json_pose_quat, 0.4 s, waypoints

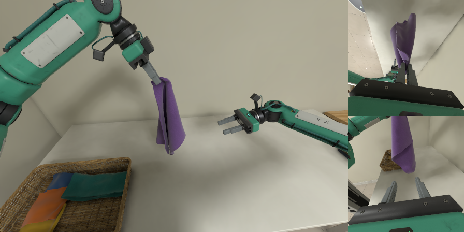R 535 -259 282, 0 94 -34, 100 1 1, 48. L 548 12 498, 7 -49 -87, 100 2 7, 5. Base. Head -5 36. Camera 143 -9 645, 80 -7 -59, -9 -100 0
{"right": {"position": [0.535, -0.259, 0.282], "rotation": [0.404, -0.576, -0.583, -0.407], "gripper": 0.048}, "left": {"position": [0.548, 0.012, 0.498], "rotation": [0.205, 0.682, 0.686, -0.154], "gripper": 0.005}, "base": [0.000, 0.000, 0.000], "head": [-0.088, 0.629]}

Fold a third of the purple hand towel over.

{"right": {"position": [0.536, -0.259, 0.282], "rotation": [0.403, -0.576, -0.583, -0.407]}, "left": {"rotation": [0.207, 0.682, 0.685, -0.153], "gripper": 0.000}, "head": [-0.086, 0.630]}
